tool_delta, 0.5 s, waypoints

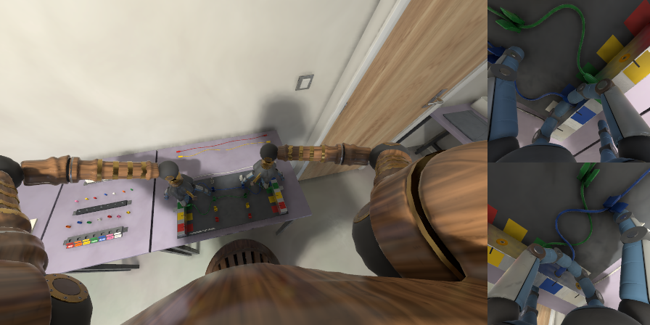R 113 879 424, 0 100 0, -11 0 99, 0, tips 0 -7 161, 116 0 177, 1 7 162, -116 0 177. L -307 877 333, 0 100 0, 11 0 -99, 4, tips 0 12 161, 116 0 177, -1 -12 161, -115 0 177. Base. Camera 1754, 0 85 53, 100 0 0

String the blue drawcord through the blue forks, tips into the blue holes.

R494500483500500500518t500487502i530500481m499513501r471500481 L502500483500500500505t500503500i500500500m500498500r499500500 B500500500
